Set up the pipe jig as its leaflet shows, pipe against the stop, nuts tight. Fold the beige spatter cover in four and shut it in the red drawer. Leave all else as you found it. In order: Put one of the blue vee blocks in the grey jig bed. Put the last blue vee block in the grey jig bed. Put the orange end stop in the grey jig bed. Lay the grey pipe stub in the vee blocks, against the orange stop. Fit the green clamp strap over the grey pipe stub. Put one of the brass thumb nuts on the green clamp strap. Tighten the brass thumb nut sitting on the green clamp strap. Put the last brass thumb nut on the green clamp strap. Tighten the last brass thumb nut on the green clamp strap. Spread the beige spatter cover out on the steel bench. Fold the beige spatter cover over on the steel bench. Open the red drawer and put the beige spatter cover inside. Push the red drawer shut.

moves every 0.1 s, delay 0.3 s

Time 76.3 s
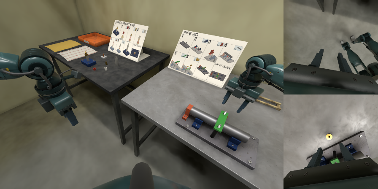C542 R605606350500600499555499416055e619556278 L437590318501600500576499435046e377521273 E500541

hold
hold
hold
R499509499
R498518499
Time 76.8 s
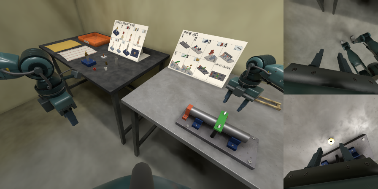C542 R606607352500600500553500415055e619556278 L437590318501600500576499435046e377521273 E500541

R498528498
R498532498
R498531498
R498525499
R499519499
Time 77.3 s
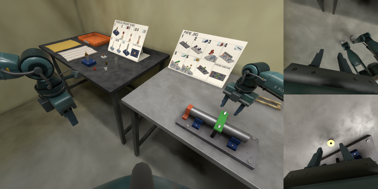C542 R605617351500600499553500415055e618559277 L437590318501600500576499435046e377521273 E500541

R500513499
R500507500
hold
R500500500
hold
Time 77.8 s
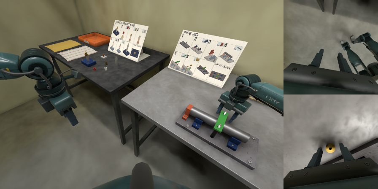C542 R605627351500600500553500415055e617563277 L437590318501600500576499435046e377521273 E500541

hold
R500500500
R500501500500500500460
R500502500500500500460
R500501500500500500460
R500500500500500500460
R500500500500500500465
hold
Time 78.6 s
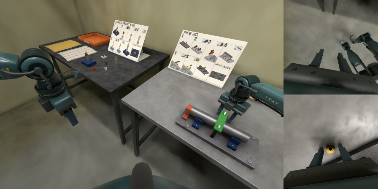C542 R605627351500600500553500415039e617563277 L437590318501600500576499435046e377521273 E500541

hold
hold
R500488500
R500476499
R501465494500501500500
R500460487500502500500
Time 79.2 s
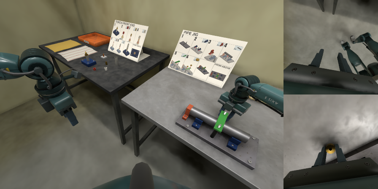C542 R605627351500600499553500415029e617562277 L437590318501600500576499435046e377521273 E500541

R501459480500504500500
R500462475500504500500
R496465472499505501500
R489468472499505501500
R478476473499505500500
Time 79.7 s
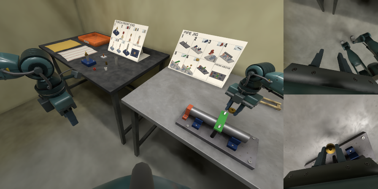C542 R605607344500600500550500413029e624555270 L437590318501600500576499435046e377521273 E500541

R468484475500505500500
R461492478500505501500
R458497480499504501500
R456500481499504501500e496500509
R459501483500504501500e496501509
